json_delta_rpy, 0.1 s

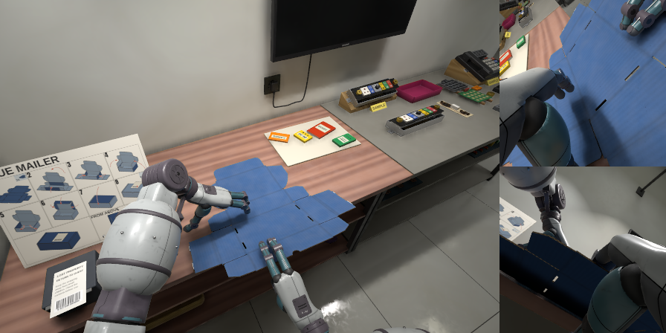R 531 96 30, 88 -4 -46, 46 -1 89, 110, tips 21 -7 154, 30 123 155, 6 123 154. L 726 181 43, 3 7 -100, 2 100 7, 119, tips 21 37 135, 30 -154 135, 6 -154 137. Base. Camera 276 251 697, 67 -28 -69, -42 -91 -4

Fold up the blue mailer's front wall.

{"left": {"position": {"x": -13.0, "y": -8.1, "z": -7.4}, "rotation": {"roll": -0.7, "pitch": 0.1, "yaw": -0.3}, "thumb": {"thumb_x": -0.1, "thumb_y": -3.6, "thumb_z": 2.3}, "index": {"index_x": -0.1, "index_y": 3.2, "index_z": 2.0}, "middle": {"middle_x": 0.0, "middle_y": 1.1, "middle_z": 0.3}}}
